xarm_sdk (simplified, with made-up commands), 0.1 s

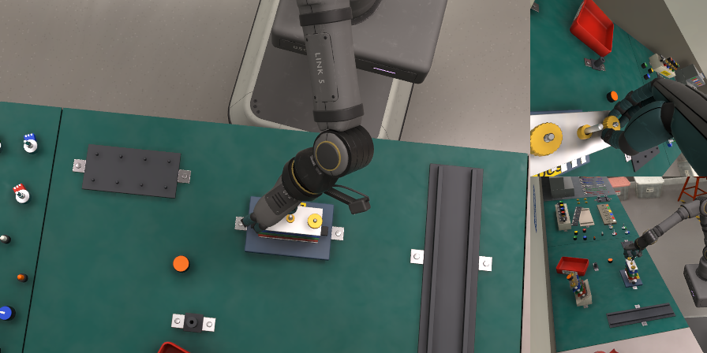R 512 -9 113, -4 -12 -99, 77 -64 4, 14, tips 14 29 103, 17 56 106, 3 55 106. Base. Camera 703 50 1344, -20 -6 -98, -27 96 -1
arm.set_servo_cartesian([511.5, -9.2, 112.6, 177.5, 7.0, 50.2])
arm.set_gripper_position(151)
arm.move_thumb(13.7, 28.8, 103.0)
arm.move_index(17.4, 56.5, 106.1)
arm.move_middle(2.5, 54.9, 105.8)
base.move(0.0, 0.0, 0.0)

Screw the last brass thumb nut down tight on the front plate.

arm.set_servo_cartesian([509.4, -9.4, 110.5, 177.9, 7.0, 49.4])
arm.set_gripper_position(1)
arm.move_thumb(15.2, 47.2, 95.5)
arm.move_index(16.9, 37.0, 99.6)
arm.move_middle(3.6, 44.2, 102.0)
base.move(0.2, 0.1, 0.0)
